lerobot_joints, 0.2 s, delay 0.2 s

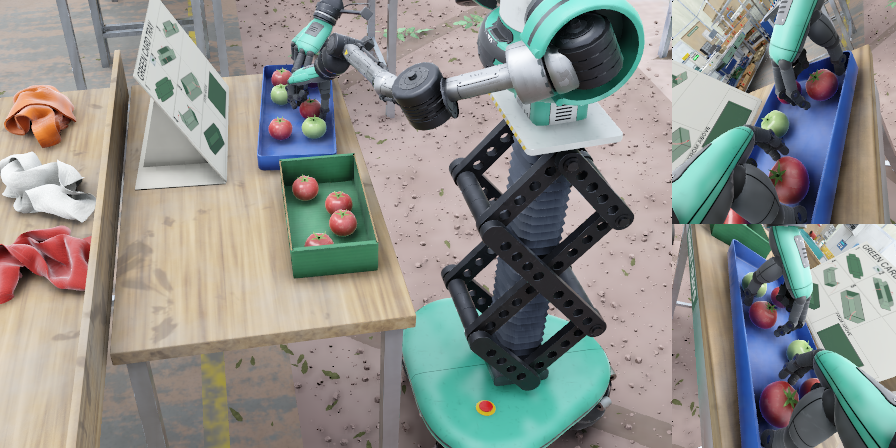R joints -18 55 23 95 90 -65 -62, 398 -456 29, 10 0 -100, 71 70 7, 65, tips 15 7 125, 24 87 126, 6 87 125, -10 40 66, -22 39 59. L joints 65 -19 -89 58 36 -52 36, 425 -305 28, 9 1 -100, -63 77 -5, 65, tips 15 -7 124, 24 -87 125, 7 -87 125, -10 -40 66, -22 -39 59. Torso joints 315. Base. Camera 617 1382 1003, -11 -78 -61, -99 16 -2
{"right_j1.pos": -18.2, "right_j2.pos": 54.9, "right_j3.pos": 22.9, "right_j4.pos": 95.5, "right_j5.pos": 90.3, "right_j6.pos": -64.6, "right_j7.pos": -61.9, "right_grip.pos": 68, "right_thumb_x.pos": 15.0, "right_thumb_y.pos": 6.9, "right_thumb_z.pos": 124.9, "right_index_x.pos": 24.1, "right_index_y.pos": 87.1, "right_index_z.pos": 125.8, "right_middle_x.pos": 6.1, "right_middle_y.pos": 86.9, "right_middle_z.pos": 125.3, "right_ring_x.pos": -9.6, "right_ring_y.pos": 40.2, "right_ring_z.pos": 65.6, "right_little_x.pos": -21.6, "right_little_y.pos": 39.0, "right_little_z.pos": 59.2, "left_j1.pos": 65.2, "left_j2.pos": -19.2, "left_j3.pos": -89.0, "left_j4.pos": 57.9, "left_j5.pos": 35.9, "left_j6.pos": -52.5, "left_j7.pos": 36.1, "left_grip.pos": 68, "left_thumb_x.pos": 15.0, "left_thumb_y.pos": -6.6, "left_thumb_z.pos": 124.3, "left_index_x.pos": 23.8, "left_index_y.pos": -87.0, "left_index_z.pos": 125.3, "left_middle_x.pos": 6.6, "left_middle_y.pos": -87.1, "left_middle_z.pos": 125.3, "left_ring_x.pos": -10.0, "left_ring_y.pos": -40.3, "left_ring_z.pos": 66.0, "left_little_x.pos": -21.5, "left_little_y.pos": -39.3, "left_little_z.pos": 59.5, "t1.pos": 315.4, "forward.pos": 0.0, "left.pos": 0.0, "turn_left.pos": 0.0}

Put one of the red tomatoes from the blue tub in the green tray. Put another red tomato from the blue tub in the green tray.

{"right_j1.pos": -18.1, "right_j2.pos": 54.8, "right_j3.pos": 22.9, "right_j4.pos": 95.4, "right_j5.pos": 90.2, "right_j6.pos": -64.5, "right_j7.pos": -61.9, "right_grip.pos": 52, "right_thumb_x.pos": 15.0, "right_thumb_y.pos": 15.9, "right_thumb_z.pos": 123.9, "right_index_x.pos": 24.1, "right_index_y.pos": 78.1, "right_index_z.pos": 124.8, "right_middle_x.pos": 6.1, "right_middle_y.pos": 75.9, "right_middle_z.pos": 125.3, "right_ring_x.pos": -9.6, "right_ring_y.pos": 40.2, "right_ring_z.pos": 65.7, "right_little_x.pos": -21.4, "right_little_y.pos": 39.0, "right_little_z.pos": 59.2, "left_j1.pos": 64.9, "left_j2.pos": -19.3, "left_j3.pos": -88.9, "left_j4.pos": 57.9, "left_j5.pos": 35.7, "left_j6.pos": -52.4, "left_j7.pos": 36.1, "left_grip.pos": 48, "left_thumb_x.pos": 15.0, "left_thumb_y.pos": -18.6, "left_thumb_z.pos": 124.3, "left_index_x.pos": 23.8, "left_index_y.pos": -75.0, "left_index_z.pos": 125.3, "left_middle_x.pos": 6.6, "left_middle_y.pos": -76.1, "left_middle_z.pos": 125.3, "left_ring_x.pos": -10.1, "left_ring_y.pos": -40.3, "left_ring_z.pos": 65.3, "left_little_x.pos": -21.3, "left_little_y.pos": -39.3, "left_little_z.pos": 59.5, "t1.pos": 315.9, "forward.pos": 0.0, "left.pos": 0.0, "turn_left.pos": 0.0}
